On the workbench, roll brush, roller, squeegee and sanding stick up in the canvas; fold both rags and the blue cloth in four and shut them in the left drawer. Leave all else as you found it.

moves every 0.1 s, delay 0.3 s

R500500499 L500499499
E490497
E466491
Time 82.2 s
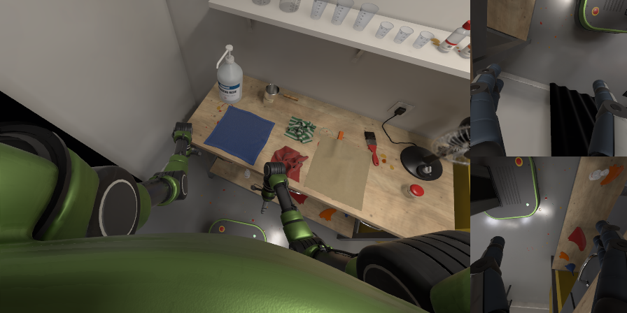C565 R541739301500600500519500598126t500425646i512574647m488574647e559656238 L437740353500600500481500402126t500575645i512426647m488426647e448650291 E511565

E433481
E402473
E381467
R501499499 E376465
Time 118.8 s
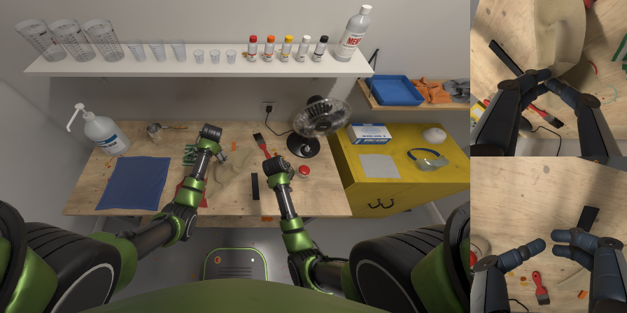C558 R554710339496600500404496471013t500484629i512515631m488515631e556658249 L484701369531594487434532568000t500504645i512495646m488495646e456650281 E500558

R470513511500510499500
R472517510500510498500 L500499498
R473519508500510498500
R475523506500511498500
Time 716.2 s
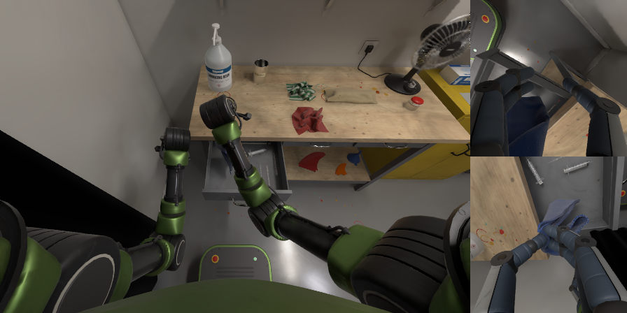C558 R496637368505597524483524405000t500490644i512503647m488505647e529644285 L444667358493599512451486586041t500529646i512472647m488471646e449657261 E500558

hold
hold
hold
hold
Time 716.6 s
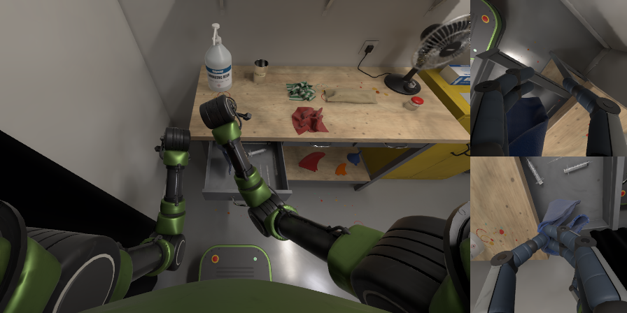C558 R496637368505597524483524405000t500490644i512503647m488505647e529644285 L444667358493599512451486586041t500529646i512472647m488471646e449657261 E500558

hold
hold
hold
hold
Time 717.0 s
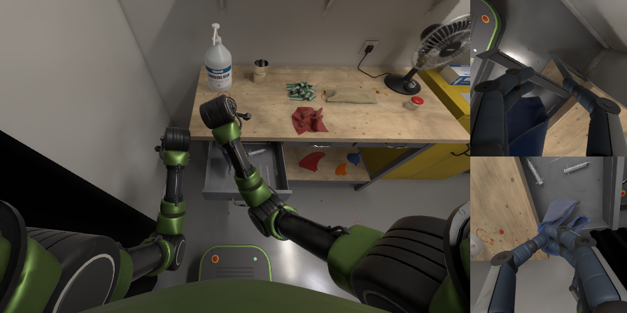C558 R496637368505597524483524405000t500490644i512503647m488505647e529644285 L444667358493599512451486586041t500529646i512472647m488471646e449657261 E500558

hold
hold
hold
hold
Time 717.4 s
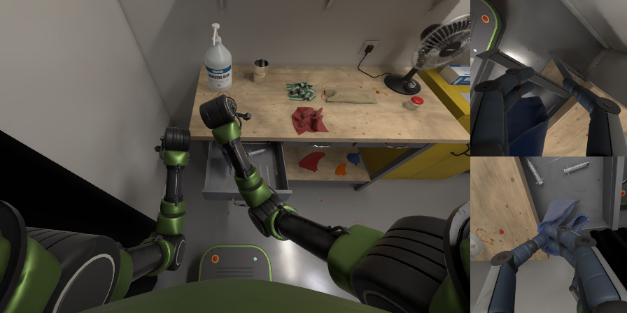C558 R496637368505597524483524405000t500490644i512503647m488505647e529644285 L444667358493599512451486586041t500529646i512472647m488471646e449657261 E500558

L500500499
R501498499
R501496499e500496500 Le500496499
R501492499e500493500 Le500493498
R500489498e501490500 Le500490496
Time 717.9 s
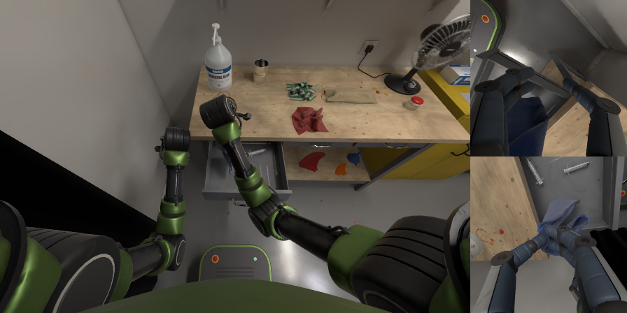C558 R496637368505597524483524405000t500490644i512503647m488505647e529644285 L444667358493599512451486586041t500529646i512472647m488471646e449657261 E500558

R500487498e500487500 L501500499e500488495
R501484498e500485500 Le499486494
R501482499e501482500 Le499483493
R501479499e501480500 Le499481492
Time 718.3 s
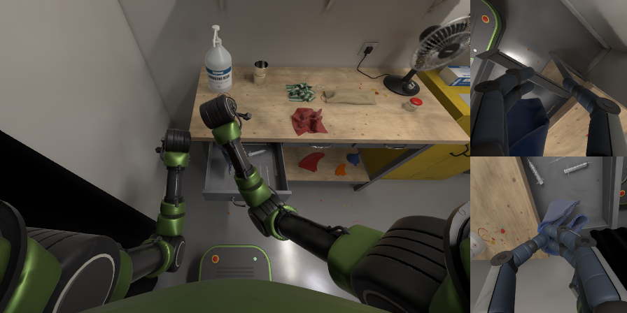C558 R496637368504597524483524405000t500490644i512503647m488505647e529644285 L444670358493599512451486586041t500529646i512472647m488471646e449657260 E500558

R501477499e501477500 Le499479491
R501476499e501476500 Le499477491
R501474499e500475500 Le499476491
R501474499e500474501 Le499475492
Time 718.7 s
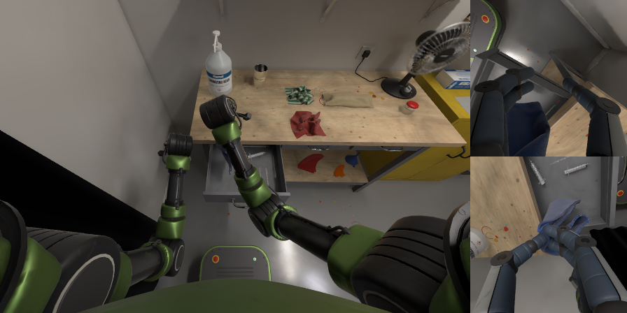C558 R496637368505597524483524405000t500490644i512503647m488505647e529645285 L444676358493599512451486586041t500529646i512472647m488471646e449658257 E500558

R501473499e500474501 Le499475493
R500472499e500474501 Le499475493
R500472499e500474501 Le499475494
R500472498e500474501 Le499475495
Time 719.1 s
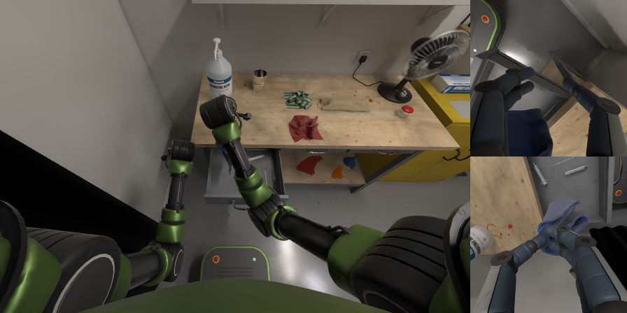C558 R496637368505597524483524405000t500490644i512503647m488505647e529645285 L444685358493599512451486586041t500529646i512472647m488471646e448659254 E500558

R501473498e500474501 Le500475496
R501474499e500475500 Le500475496
R501475499e501475500 Le500475497
R501477499e501476499 Le500475498
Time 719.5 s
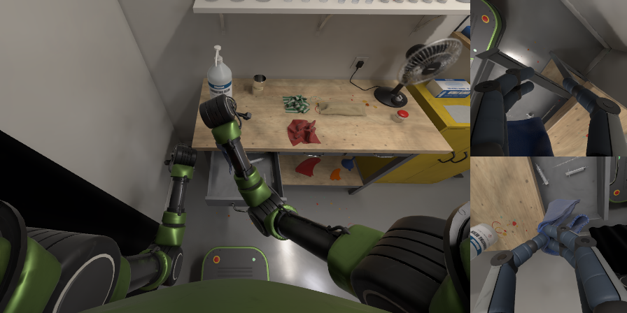C558 R496637368505597524483524405000t500490644i512503647m488505647e528645285 L444694358493599512451486586041t500529646i512472647m488471646e448659252 E500558

R501479499e501478499 Le500477499
R501481499e501481500 Le500480499
R501484499e501484500 Le500484500
R501487498e500487500 L500498499e500487500
